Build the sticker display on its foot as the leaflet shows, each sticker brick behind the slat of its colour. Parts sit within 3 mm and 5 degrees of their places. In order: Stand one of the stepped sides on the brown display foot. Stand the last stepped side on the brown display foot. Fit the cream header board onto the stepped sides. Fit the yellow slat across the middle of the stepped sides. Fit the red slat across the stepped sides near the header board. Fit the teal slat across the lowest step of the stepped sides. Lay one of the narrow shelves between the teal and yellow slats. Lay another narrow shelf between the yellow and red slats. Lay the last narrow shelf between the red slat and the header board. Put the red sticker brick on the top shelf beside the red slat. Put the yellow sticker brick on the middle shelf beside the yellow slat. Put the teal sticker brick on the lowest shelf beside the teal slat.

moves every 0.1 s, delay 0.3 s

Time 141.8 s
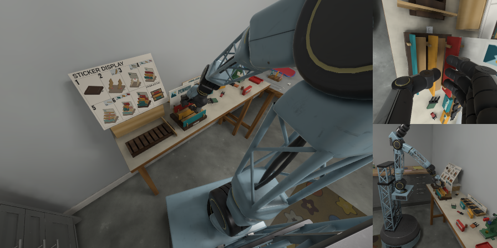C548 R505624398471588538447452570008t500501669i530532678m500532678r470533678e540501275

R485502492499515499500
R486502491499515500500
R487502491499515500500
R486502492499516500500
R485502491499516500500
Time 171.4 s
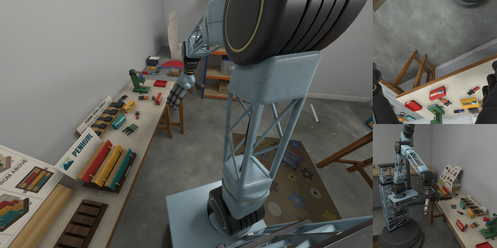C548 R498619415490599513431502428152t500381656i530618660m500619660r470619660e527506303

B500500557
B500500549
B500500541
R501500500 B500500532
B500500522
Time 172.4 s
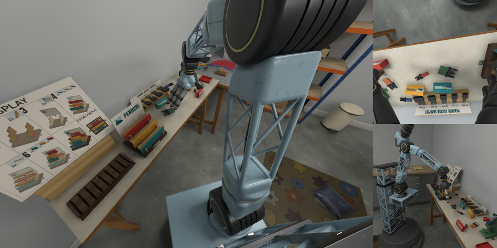C548 R498619415490599513431503428152t500381656i530618660m500619660r470619660e529506303

R501492501t500502502i500497501m500497501r500498501
R502486504500499500500t500505505i500493503m500493503r500493503
R507492514500497500500t500509508i500491506m500490506r500490506
R513504526500494500500t500511509i500491506m500490507r500489507
R519512537500492500500t500512510i500490508m500489508r500489508
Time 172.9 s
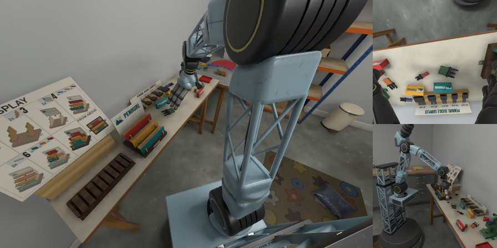C548 R499617416490599513431502428152t500381656i530616661m500617661r470617661e529506303

R522513542501490500500t500512509i500488508m500489508r500489508
R524514545501490500500t500512508i500488508m500489507r500489508
R524515545501490501500t500512507i500488507m500489507r500489507
R524515545501490501500t500512506i500489505m500488505r500488505
R523514545501490500500t500511504i500489503m500488503r500488503
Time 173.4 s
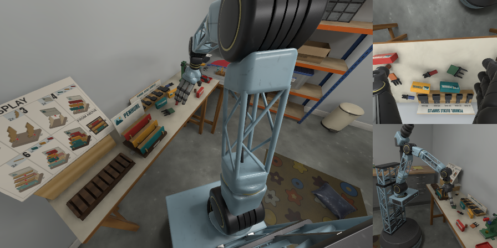C548 R508620433488599511442503419152t500396669i530601672m500601672r470601672e529512321

R523514545501490500500t500509502i500491501m500489501r500489501
R523514545501490501500t500505501i500491501m500491501r500491501
R524514545502490501500t500501500i500491500m500491500r500491500e510529540
R523514544502490500500t500501500i500490500m500490500r500490500e509531539
R519513539501491500500t500504500i500489500m500489500r500489500
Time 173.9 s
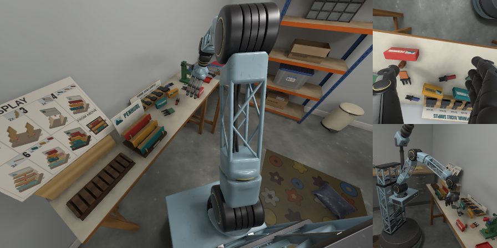C548 R521628458486599509459502409148t500412676i530584678m500583678r470583678e534525345

R517512533501493501500t500508500i500496500m500495500r500496500
R511511521502495501500t500510500i500495500m500495500r500495500e515518518
R505509511t500511500i500496500e513509509
R502504503t500512500m500497500e507502503
R500502501t500503500m500497500r500498500
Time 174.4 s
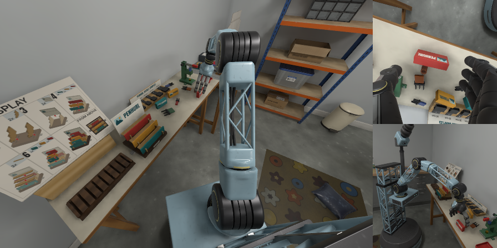C548 R532635478483598507474502403130t500417676i530571678m500570678r470571678e540541362

Rt500510502i500493501m500492501r500492501
Rt500499499i500499500m500499500r500499500
Rt500503499m500502500r500501500
hold
R499500499
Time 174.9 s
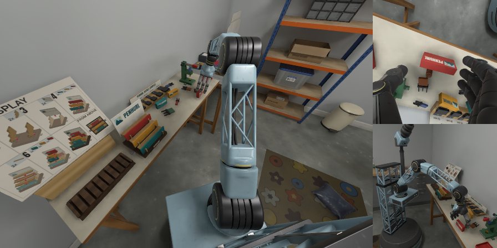C548 R532637480483598508475504403111t500429677i530565679m500564678r470564679e542541363

Ri500501500
R498499500
hold
hold
R501500499
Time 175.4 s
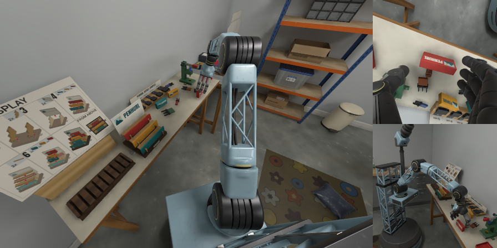C548 R532637480483598508475504403113t500431676i530566678m500567678r470567678e542541363

R502507497499499500500e505501501
R502518494499499499500e513502502
R502525495e518504503
R501524497e514505504
R500517499
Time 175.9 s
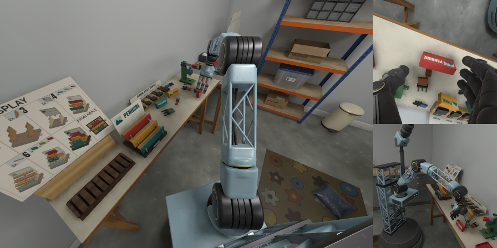C548 R532639479483598507476503403113t500431676i530567678m500567678r470567678e544541363

R500508499
hold
hold
hold
Rt500502500i500499500m500499500r500499500
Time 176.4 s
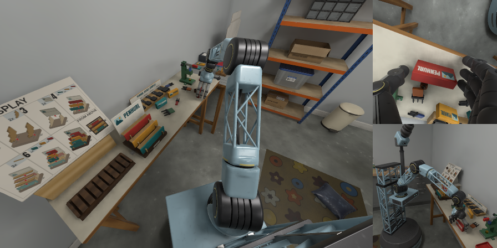C548 R533648478484598507476503403113t500431676i530567678m500567678r470567678e548543364

Rt500506500i500495500m500495500r500495500
Rt500509500i500492500m500492500r500492500
Rt500511500i500489500m500489500r500490500
Ri500495500m500490500r500490500
Rt500506500i500495500m500495500r500495500
Rt500494500i500499500m500501500r500500499
Rt500497500i500498500m500501500r500499500
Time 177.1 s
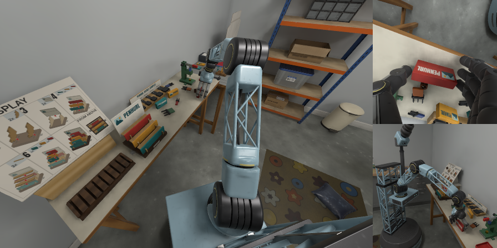C548 R533648478484598507476503403095t500440676i530558678m500558678r470558678e548543364

Rt500501500i500498500m500498500r500497500
Rt500508500i500493500m500493500r500493500
Rt500509500r500493500
Rt500508500i500494500m500494500r500492500
Rt500508500i500496500m500496500r500491500
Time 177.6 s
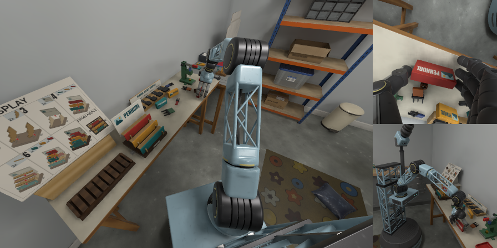C548 R533648478484598507476503403093t500438676i530555678m500555678r470556678e548543364

Ri500497500m500497500r500490500
Rt500508500i500497500m500497500
Rt500506500i500499500m500499500r500491500
Rt500504500r500492500
R500498500t500502500i500502500m500502500r500493500
R500487500
R499475499t500501500i500502500m500502500r500494500
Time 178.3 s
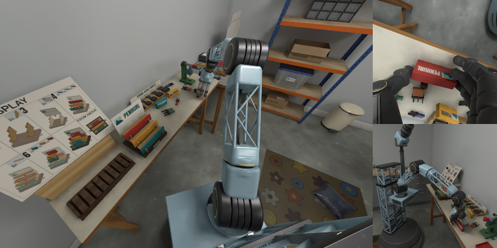C548 R533648478484598507476503403081t500441676i530546678m500546678r470556678e548543364

R493472493t500502500
R486478485t500503500r500493500
R476483474499500500500t500505500
R469484465i500499500m500499500r500492500
R465486461
